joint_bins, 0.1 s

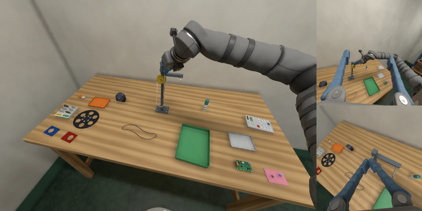R joints 98 35 -84 104 -138 83 28, 652 -68 337, 64 25 -73, 37 -93 1, 0. L joints 90 43 -9 139 -125 103 18, 334 118 668, 66 -75 -7, -75 -67 2, 124. Camera 102 -5 631, 72 -5 -69, -6 -100 0

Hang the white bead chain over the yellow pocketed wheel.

125 131 131 124 142 121 109 0 128 128 128 128 128 128 128 255
